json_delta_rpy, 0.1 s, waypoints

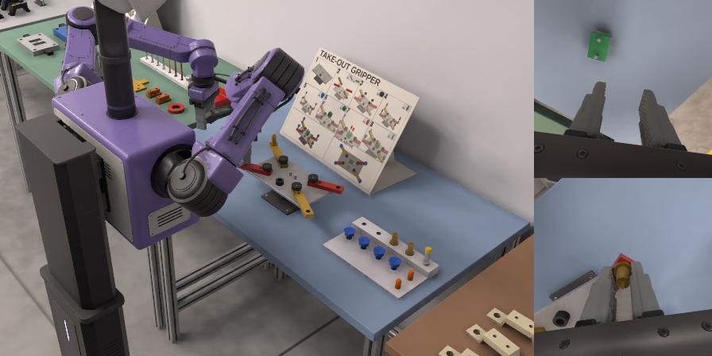R 424 42 952, 0 0 -100, 38 92 0, 21. L 444 242 971, 1 0 -100, -91 -42 0, 40. Base. Camera -562 -1171 1938, 55 62 -56, 75 -66 1

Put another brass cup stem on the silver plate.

{"right": {"position": {"x": 0.1, "y": 0.1, "z": -1.0}, "rotation": {"roll": 0.0, "pitch": -0.1, "yaw": -0.5}, "grip": 0.41}, "left": {"position": {"x": -0.5, "y": -0.1, "z": 0.6}, "rotation": {"roll": -0.8, "pitch": 0.0, "yaw": 0.1}}, "base": {"forward": 0.3, "left": 0.1, "turn_left": 0.0}}
